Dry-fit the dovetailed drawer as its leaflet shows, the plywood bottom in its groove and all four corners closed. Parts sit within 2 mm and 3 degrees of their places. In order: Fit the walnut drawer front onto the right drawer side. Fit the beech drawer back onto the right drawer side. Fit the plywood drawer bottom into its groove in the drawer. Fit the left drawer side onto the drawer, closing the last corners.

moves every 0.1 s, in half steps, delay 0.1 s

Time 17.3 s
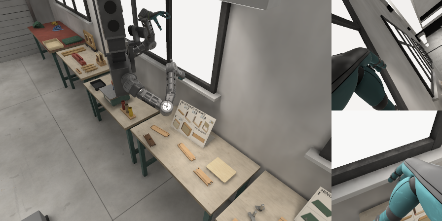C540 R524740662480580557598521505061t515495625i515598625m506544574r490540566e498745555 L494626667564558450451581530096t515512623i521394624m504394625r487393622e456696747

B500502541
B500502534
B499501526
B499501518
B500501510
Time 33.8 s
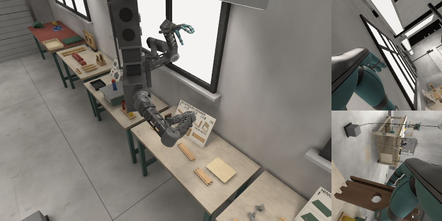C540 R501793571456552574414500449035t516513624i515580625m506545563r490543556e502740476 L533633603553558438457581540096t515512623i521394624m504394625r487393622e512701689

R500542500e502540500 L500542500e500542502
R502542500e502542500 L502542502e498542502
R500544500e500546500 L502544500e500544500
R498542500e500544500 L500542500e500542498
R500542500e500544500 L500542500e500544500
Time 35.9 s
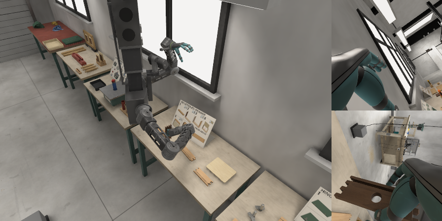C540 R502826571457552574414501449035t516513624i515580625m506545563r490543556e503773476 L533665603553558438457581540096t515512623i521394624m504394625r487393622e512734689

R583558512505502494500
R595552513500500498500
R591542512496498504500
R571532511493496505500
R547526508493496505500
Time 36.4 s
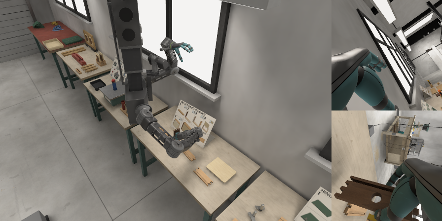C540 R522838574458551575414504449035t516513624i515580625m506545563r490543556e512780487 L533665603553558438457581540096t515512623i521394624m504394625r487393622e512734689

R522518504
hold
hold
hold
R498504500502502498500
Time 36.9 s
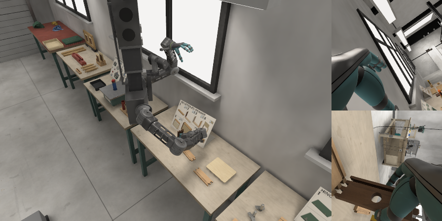C540 R528842575455552573415500448035t516513624i515580625m506545563r490543556e516783493 L533665603553558438457581540096t515512623i521394624m504394625r487393622e512734689

R496510502502502496500
R496512502
hold
R500504500
hold
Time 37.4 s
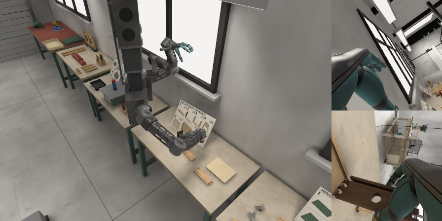C540 R527844576457552574414502449035t516513624i515580625m506545563r490543556e515783492 L533665603553558438457581540096t515512623i521394624m504394625r487393622e512734689

hold
hold
hold
R502500500
R502502502502498498500
R502504502
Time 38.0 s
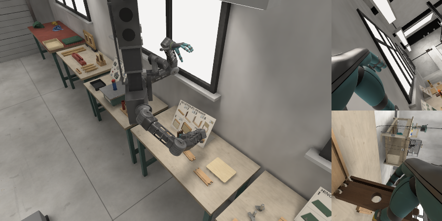C540 R527844575457552574414502449035t516513624i515580625m506545563r490543556e515783492 L533665603553558438457581540096t515512623i521394624m504394625r487393622e512734689

R500506502
R500506500
R500506500
R500506500
R500510500
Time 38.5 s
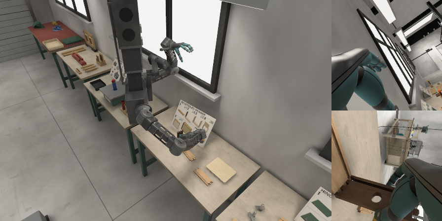C540 R527846576457551574415503448035t516513624i515581625m506545563r490543556e516784493 L533665603553558438457581540096t515512623i521394624m504394625r487393622e512734689

R500512498
R502512498e504496502
R502512498
hold
hold
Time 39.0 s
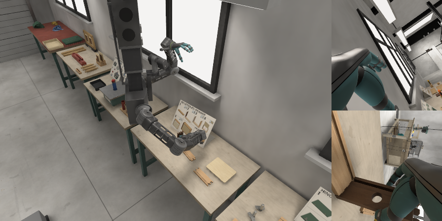C540 R528848575457551574415503448035t515513624i515581625m506545563r490543556e516784494 L533665603553558438457581540096t515512623i521394624m504394625r487393622e512734689

R498498502
hold
R500500502
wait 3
Rt500507500i501493500
R498500500t500501500i500500501
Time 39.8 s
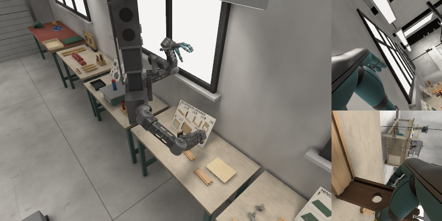C540 R528848576457551574415503448035t515513624i515581625m506545563r490543556e516784494 L533665603553558438457581540096t515512623i521394624m504394625r487393622e512734689

Rt500498500i500502500
Rt500496500i500504500
Rt500490500i500509500m500499503r500499502
Rt500490500i500508500m500499507r500498506
Rt500494500m500498507r500497507
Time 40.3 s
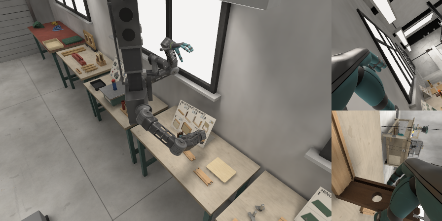C540 R527848576457551574415503448045t515506625i515588626m506544564r490543557e516784494 L533665603553558438457581540096t515512623i521394624m504394625r487393622e512734689

Ri500501500m500500507r500498506
Rm500500505r500499504
Rr500500503
Rm500500502
hold
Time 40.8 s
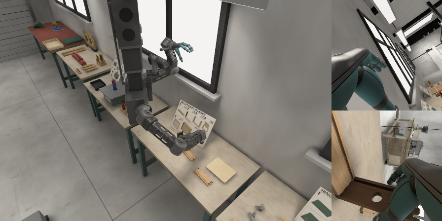C540 R527848576457551574415503448050t515502624i515591626m506543574r490540565e516784494 L533665603553558438457581540096t515512623i521394624m504394625r487393622e512734689

hold
hold
R502496496t500496500i500504500
R507488491t500493500i500507500
R512474483
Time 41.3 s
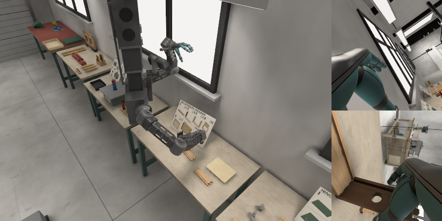C540 R528848575457551574415503448053t515500625i515593626m506543574r490540566e516784494 L533665603553558438457581540096t515512623i521394624m504394625r487393622e512734689

R514462477 L502500500
R517448471
R519442468500502500500
R516456473506508501500
R516478481514518501500
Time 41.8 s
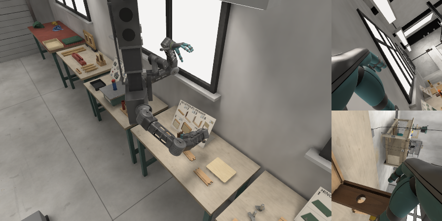C540 R532836569458551575414504449060t515495624i515598626m506543574r490540566e514779489 L533665603553558438457581540096t515512623i521394624m504394625r487393622e512734689

R526488482524530502500
R542482476530542503500
R561474465534550503500
R574470459534554503500
R580470457532558505500
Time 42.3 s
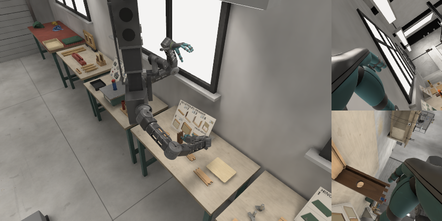C540 R543830563485531594402510481060t515495624i515598626m506543574r490540566e506778480 L533665603553558438457581540096t515512623i521394624m504394625r487393622e512734689

R582470455528560505500
R582472455524562506500
R582472455521562508500
R580474457517564508500
R578474457515564509500
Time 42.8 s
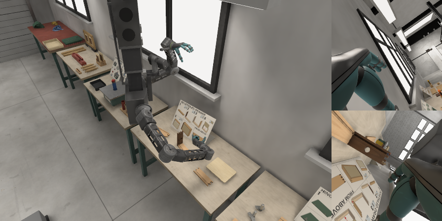C540 R566822552535510593406503535060t515495624i515598626m506543574r490540566e497777473 L533665603553558438457581540096t515512623i521394624m504394625r487393622e512734689

R574476457513564511500
R572478456511564513500e468476477
R568480458507564515500
R566482460505564516500
R562486461502564518500
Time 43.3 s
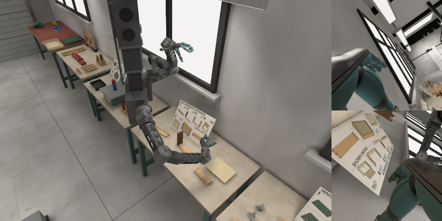C540 R587816539579510561440489579060t515495624i515598626m506543574r490540566e489772468 L533665603553558438457581540096t515512623i521394624m504394625r487393622e512734689

R560486463500564520500
R556488463500562522500
R552490463500560526500
R543494466500554526500
R539496469498550526500
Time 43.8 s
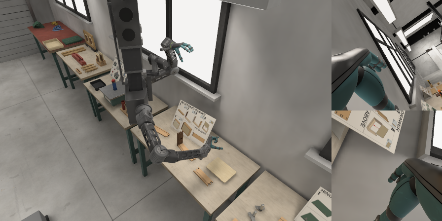C540 R602813527595527513492482598060t515495624i515598626m506543574r490540566e483768464 L533665603553558438457581540096t515512623i521394624m504394625r487393622e512734689

R530500475498542524500
R522502484500530520500
R515502487501522516500
R513502485501522514500
R516500481501524514500
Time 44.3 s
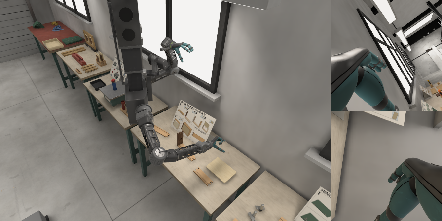C540 R608814520588544485525484596060t515495624i515598626m506543574r490540566e482774465 L533665603553558438457581540096t515512623i521394624m504394625r487393622e512734689

R518502474502530522500e504566524
R523504464503540532500
R520514458506546541500
R514518455508548543500
R506524452512544547500
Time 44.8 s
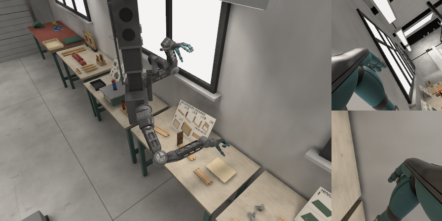C540 R612818511565566462556492582060t515495624i515598626m506543574r490540566e485789472 L533665603553558438457581540096t515512623i521394624m504394625r487393622e512734689

R498532452516542550500
R488538453522538550500
R478546452528534549500
R465552449532530547500
R454560450538526546500
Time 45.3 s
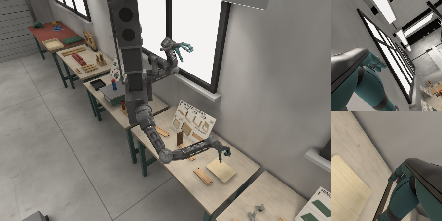C540 R607829499517592464580509559060t515495624i515598626m506543574r490540566e494791478 L533665603553558438457581540096t515512623i521394624m504394625r487393622e512734689

R440568452544520542500
R428576453551516539500
R418582454553510533500
R411586458558506527500
R413582466556502521500
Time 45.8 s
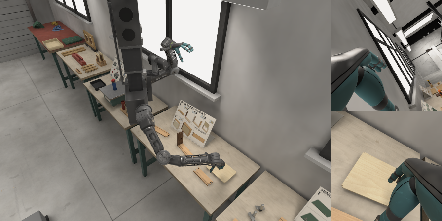C540 R588847489481598505584514553060t515495624i515598626m506543574r490540566e491793477 L533665603553558438457581540096t515512623i521394624m504394625r487393622e512734689

R422574475553500515500
R443556485543498510500
R465538491532496507500
R486518497518496504500
R496506498508498501500 L500500500
